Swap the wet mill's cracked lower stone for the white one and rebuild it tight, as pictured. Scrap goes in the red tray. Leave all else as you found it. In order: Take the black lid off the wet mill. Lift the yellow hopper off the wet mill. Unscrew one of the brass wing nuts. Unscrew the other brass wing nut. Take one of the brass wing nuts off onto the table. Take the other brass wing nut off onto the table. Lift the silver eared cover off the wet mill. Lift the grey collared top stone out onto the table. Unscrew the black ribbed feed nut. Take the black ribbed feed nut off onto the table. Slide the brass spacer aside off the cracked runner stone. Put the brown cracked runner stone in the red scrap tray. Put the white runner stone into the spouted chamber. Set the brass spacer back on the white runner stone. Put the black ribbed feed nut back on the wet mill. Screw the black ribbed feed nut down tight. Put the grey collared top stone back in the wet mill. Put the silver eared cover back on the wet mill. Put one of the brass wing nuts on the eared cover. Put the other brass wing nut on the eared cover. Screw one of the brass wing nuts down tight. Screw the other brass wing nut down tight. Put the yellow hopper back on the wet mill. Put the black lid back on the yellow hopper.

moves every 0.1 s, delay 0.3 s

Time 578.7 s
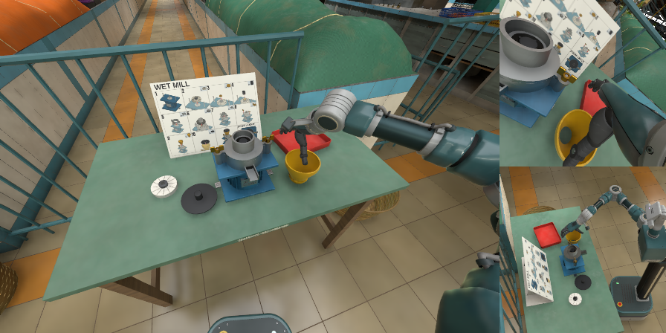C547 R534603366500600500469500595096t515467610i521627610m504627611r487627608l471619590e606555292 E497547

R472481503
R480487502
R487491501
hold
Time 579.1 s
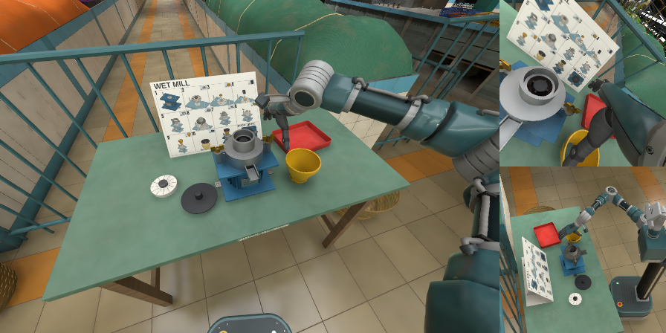C547 R520593368500600500469500595096t515467610i521627610m504627611r487627608l470622587e597551300 E497547

hold
R499500499
hold
hold
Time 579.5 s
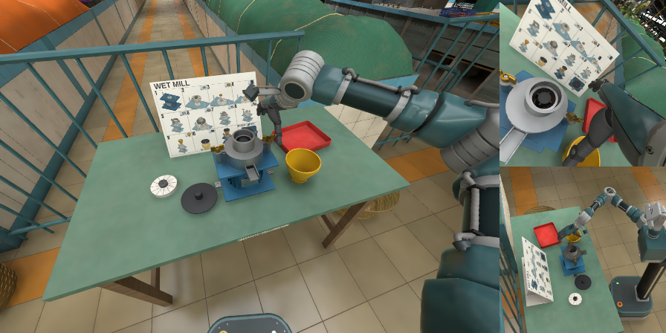C547 R517591369500600500469500595096t515467610i521627610m504627611r487627608l470622587e595550302 E497547

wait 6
R499499499t503502501
Rt530521508i502505497m500504500r500501500
Rt557552504i503509494m500511499r499506498l498500500
Rt563584486i505513490m500521494r497509496l495501499
Rt534600465m500519493r496514492l492499500
Rt493590459i503507493r496509494l492500500
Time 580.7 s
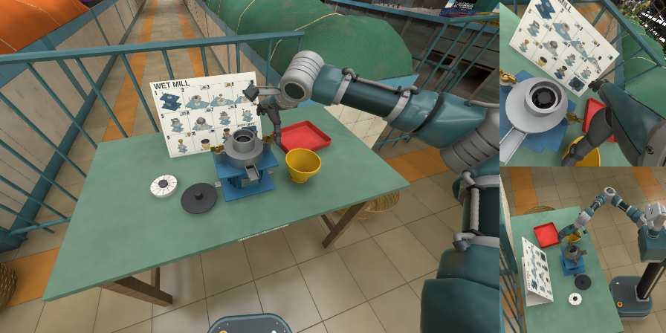C547 R517591369500600500469500595096t531476615i522629609m504629611r487628608l470622587e594550302 E497547

Rt474557473i501504496l495500499
Rt477526488i499500500m500502499r499503498l497502498
Rt489501504i494481517m500487510r500496504l499500499
Rt492482512i490448530m500434520r502460521l501484512
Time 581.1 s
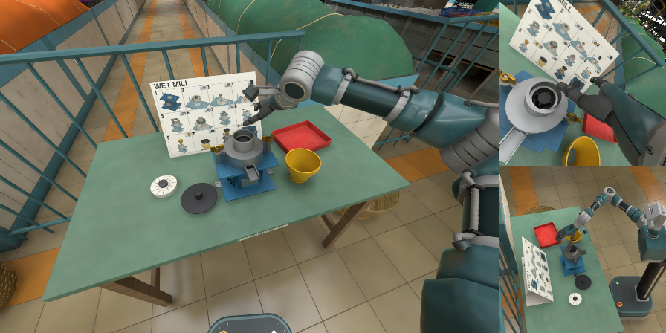C547 R517591369500600500469500595036t571595576i527642598m504650604r483642600l461622587e594550302 E497547

Rt483466514i492419525m501399491r505412507l509441516
Rt471456505i497425510m502412463r507408470l516420489
Rt469460496i501452498m501456456r506440449l515436461
Rt479474493i501483497r503480461l511472462
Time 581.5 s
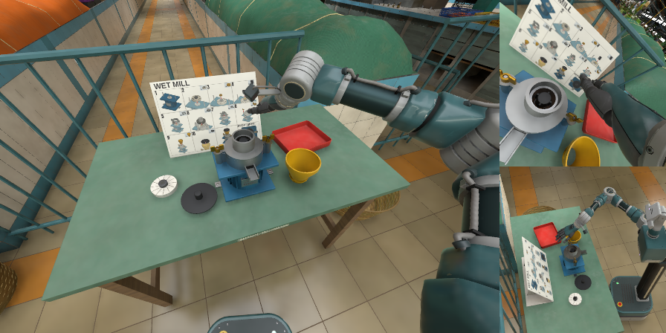C547 R517591369500600500469500595005t556591584i518611622m504611624r484620615l461614593e594550302 E497547

Rt490489495i500496499m501497493l504496482
Rt496497497i500496499m500499494r500499494l501499494
R498500495t498498499i500497499m500500495l500500496e502496499
R495501487t498498499
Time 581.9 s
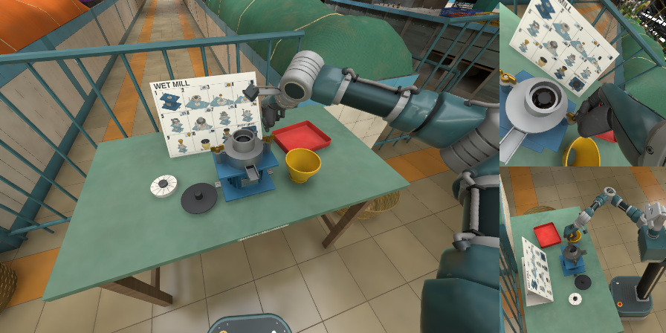C547 R517591369500600500469500595000t524546583i517551626m506544579r490540570l478538564e594550302 E497547

R497505483
R503513487t499500499
R509514496t499500499
R512512502
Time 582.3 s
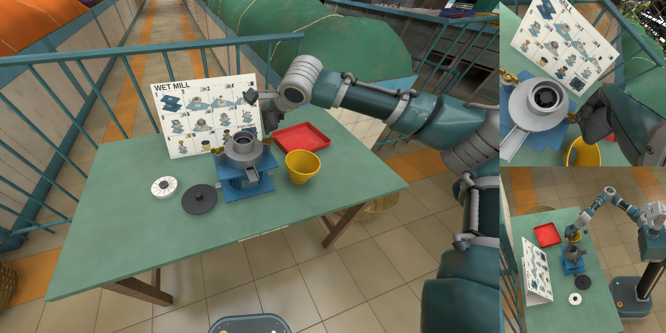C547 R516593366500600500469500595000t522544581i517548625m506544575r490540567l478538560e596551301 E497547

R511507507
R509503511
R504500514
R498499515i500499500
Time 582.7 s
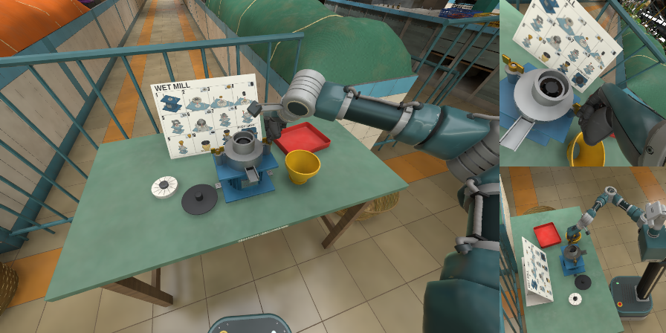C547 R520599366500600500469500595000t521544580i517548625m506544575r490540566l478538560e599554299 E497547

R492499515i499504501
R487500512
R483500506i499504501
R481499499
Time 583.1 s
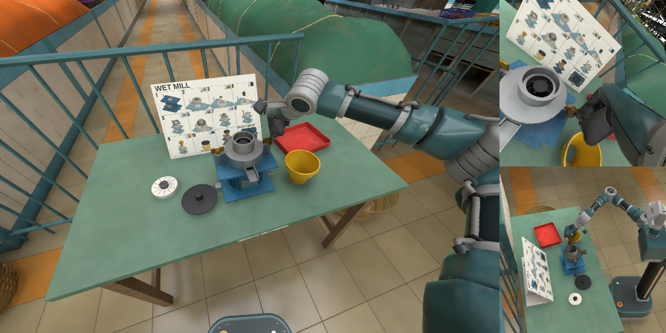C547 R521599371500600500469500595000t521544580i518543623m506544575r490540566l478538560e596554301 E497547

R482499492i499504501
R485499485i499504501e498496501
R491499482
R498498481i499503501
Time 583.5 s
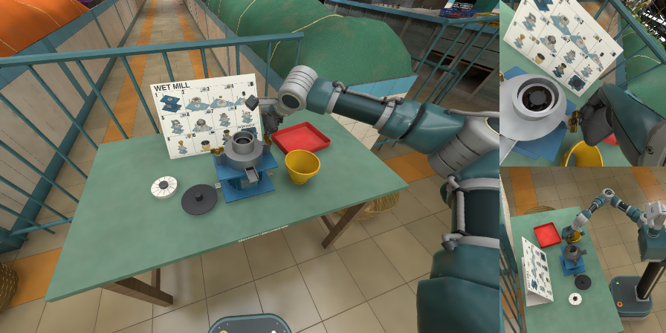C547 R515599373500600500469500595000t521544580i518546624m506544575r490540566l478538560e592554304 E497547

R506499483i499503501
R512499487i499504501
R515499493i500499500
R516500500
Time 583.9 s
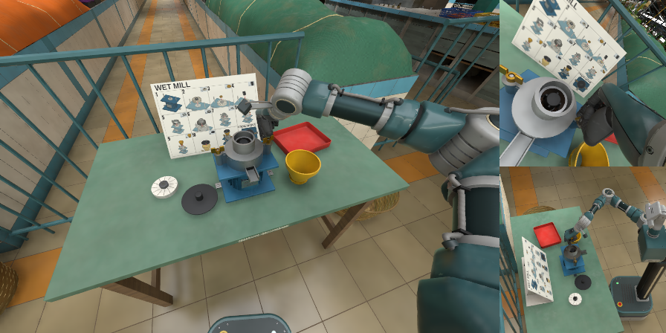C547 R514599366500600500469500595000t521544580i517551626m506544575r490540566l478538560e594553302 E497547

R515500506i500497499
R513500512
R507499517i500499500
R499500518i499502501
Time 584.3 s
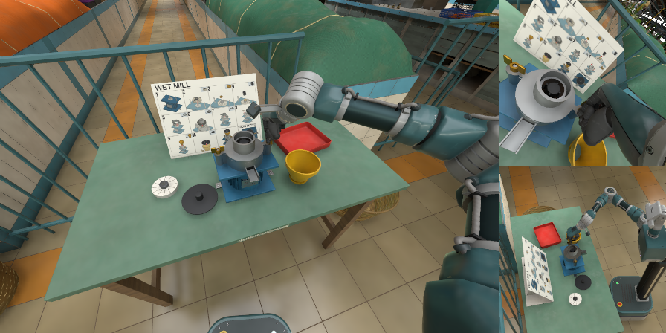C547 R519599365500600500469500595000t521544580i517550625m506544575r490540566l478538560e599554299 E497547

R492500516i499504501
R486500511i499505502
R482500505i499508503e487498510
R480499498e489496508
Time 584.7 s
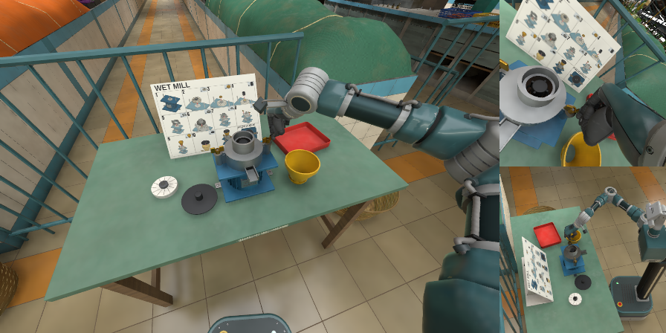C547 R521598371500600500469500595000t521544580i518543623m506544575r490540566l478538560e596554301 E497547

R482498492
R486499486
R493499483i500499500
R501499482
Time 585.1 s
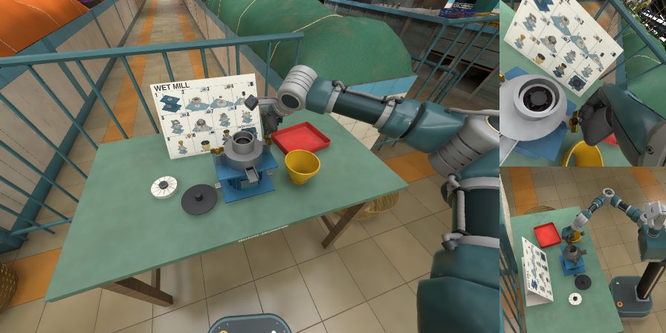C547 R515599372500600500469500595000t521544580i517551625m506544575r490540566l478538560e592553304 E497547

R507499484
R512499488i500494498
R515499494
R517500501i501493498
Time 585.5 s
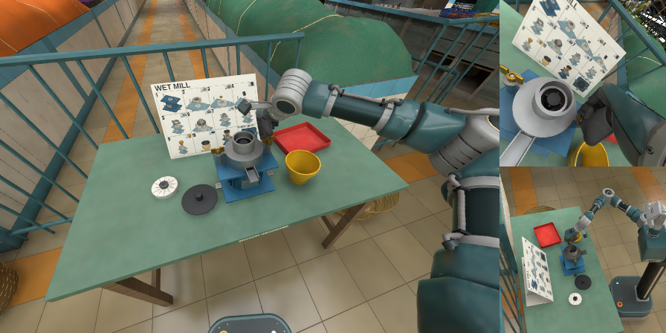C547 R514599366500600500469500595000t521544580i516554626m506544575r490540566l478538560e595553302 E497547

R515500507i501493498
R512500513
R506499516i499500500
R498500517i499502501
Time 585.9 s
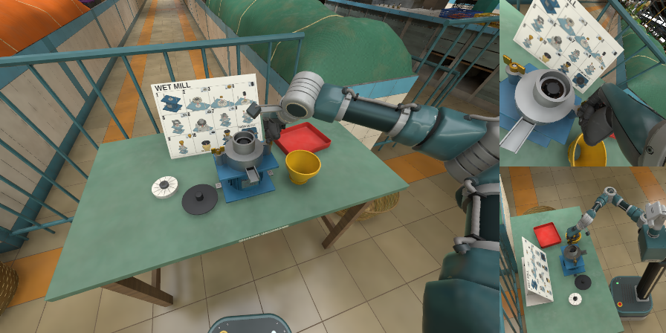C547 R519599365500600500469500595000t521544580i517547624m506544575r490540566l478538560e599554299 E497547

R491500515e489497509
R485500511
R482500505
R480500498i499506502
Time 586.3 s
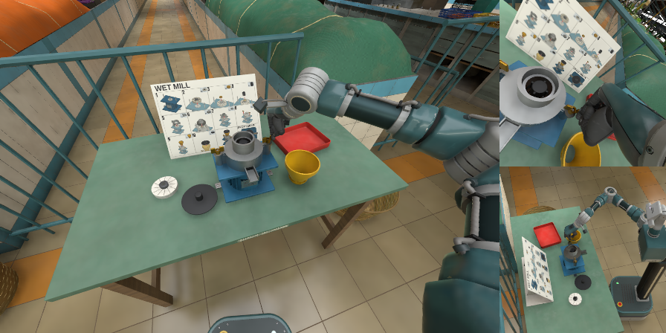C547 R521599371500600500469500595000t521544580i518541622m506544575r490540566l478538560e596554302 E497547

R482499491i499506502
R486499485i499504501
R494499482i499504501
R502499482i499503501
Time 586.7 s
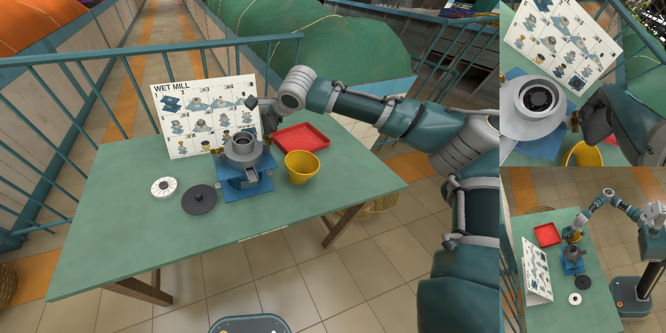C547 R514599372500600500469500595000t521544580i517549625m506544575r490540566l478538560e592553304 E497547

R508499484i500499500
R513500489i500496499
R516500495
R517500502i500495498
